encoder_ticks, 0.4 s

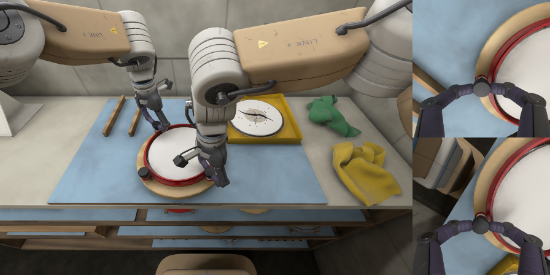R joints 111 -9 -103 89 -75 18 155, 344 -9 68, 0 0 -100, 84 54 0, 22, tips 0 -20 130, 0 18 130. L joints 114 -4 -143 56 -52 47 -153, 520 165 66, -1 0 -100, -64 -77 0, 21, tips 0 20 129, 0 -18 130. Torso joints 418. Base. Head 0 49. Camera 109 0 484, 66 0 -75, 0 -100 0
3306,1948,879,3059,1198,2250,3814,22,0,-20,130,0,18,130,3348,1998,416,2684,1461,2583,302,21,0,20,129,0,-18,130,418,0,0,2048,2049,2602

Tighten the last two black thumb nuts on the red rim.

3339,1945,837,3073,1252,2279,3693,27,0,-24,130,0,21,130,3339,2012,462,2679,1411,2554,420,27,0,24,129,0,-21,130,417,0,0,2048,2050,2603
